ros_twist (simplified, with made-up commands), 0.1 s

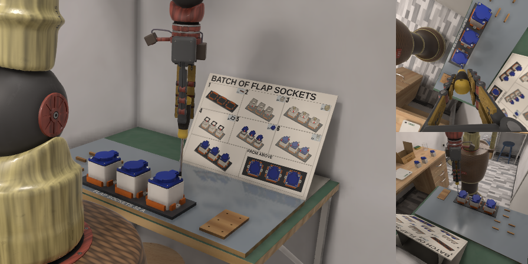R 557 120 253, 0 0 -100, 87 48 0, 31. Camera -309 -507 559, 79 53 -31, 57 -82 5

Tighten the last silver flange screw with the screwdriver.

twist: {linear: {x: -0.008, y: 0.001, z: 0.000}, angular: {x: -0.01, y: 0.02, z: -2.04}}
gripper: {position: 0.022}
